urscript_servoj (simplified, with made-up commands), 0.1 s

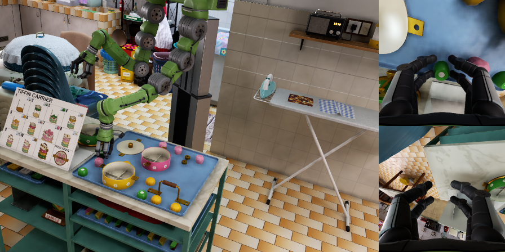R joints 9 14 -17 138 132 130 5, 517 -266 1075, 52 -9 -85, -39 86 -33, 35, tips 18 -26 147, 18 25 146, -18 25 146, -18 -26 146. L joints 7 19 19 47 152 99 8, 574 247 846, 4 -4 -100, 70 72 0, 21, tips 19 19 146, 18 -18 145, -18 -24 146, -18 24 146. Torso joints 847. Base. Camera 1133 1562 1761, -56 -69 -46, -81 58 11
right: servoj([0.1519, 0.2378, -0.2914, 2.4095, 2.3125, 2.2673, 0.0938])
right: rq_move(184)
right: set_thumb([0.018, -0.026, 0.147])
right: set_index([0.018, 0.025, 0.146])
right: set_middle([-0.018, 0.025, 0.146])
right: set_ring([-0.018, -0.026, 0.146])
left: servoj([0.1232, 0.3239, 0.3396, 0.8118, 2.6534, 1.7338, 0.1375])
left: rq_move(213)
left: set_thumb([0.019, 0.019, 0.146])
left: set_index([0.018, -0.018, 0.145])
left: set_middle([-0.018, -0.024, 0.146])
left: set_ring([-0.018, 0.024, 0.146])
set_torso([0.847])
set_base([0.000, 0.000, 0.0000])

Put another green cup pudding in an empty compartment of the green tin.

right: rq_move(183)
right: set_index([0.018, 0.026, 0.146])
right: set_middle([-0.018, 0.026, 0.146])
left: servoj([0.1193, 0.3093, 0.3590, 0.8282, 2.6331, 1.7590, 0.1404])
left: rq_move(214)
left: set_index([0.018, -0.017, 0.145])
left: set_middle([-0.018, -0.017, 0.145])
left: set_ring([-0.018, 0.017, 0.145])
set_base([0.000, 0.000, -0.0001])
